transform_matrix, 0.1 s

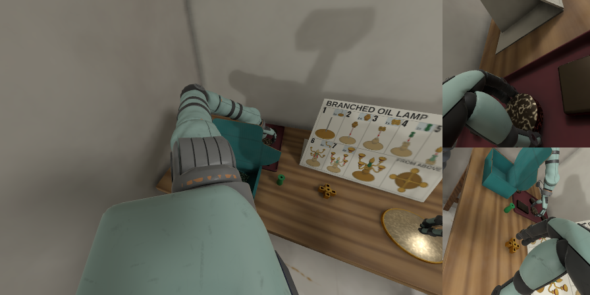R 481 35 221, 1 2 -100, -38 92 1, 81, tips 13 -10 103, 18 89 104, 3 90 105. L 360 588 17, 0 2 -100, -100 9 0, 47, tips 13 -9 105, 18 -69 105, 3 -68 105. Base. Head 78 46. Camera 57 81 603, 7 68 -73, 97 -21 -9
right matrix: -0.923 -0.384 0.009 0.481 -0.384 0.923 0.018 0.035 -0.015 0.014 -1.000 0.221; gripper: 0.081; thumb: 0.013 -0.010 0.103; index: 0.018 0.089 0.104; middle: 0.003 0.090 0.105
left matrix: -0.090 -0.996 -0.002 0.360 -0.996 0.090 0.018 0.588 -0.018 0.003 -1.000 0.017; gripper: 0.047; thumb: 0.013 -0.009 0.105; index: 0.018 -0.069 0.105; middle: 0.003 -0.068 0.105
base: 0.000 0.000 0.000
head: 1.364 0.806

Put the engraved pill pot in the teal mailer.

right matrix: -0.923 -0.384 0.009 0.481 -0.384 0.923 0.018 0.035 -0.016 0.013 -1.000 0.221
left matrix: -0.090 -0.996 -0.001 0.359 -0.996 0.090 0.018 0.588 -0.018 0.003 -1.000 0.031; gripper: 0.033; thumb: 0.014 -0.029 0.102; index: 0.017 -0.055 0.103; middle: 0.003 -0.059 0.103
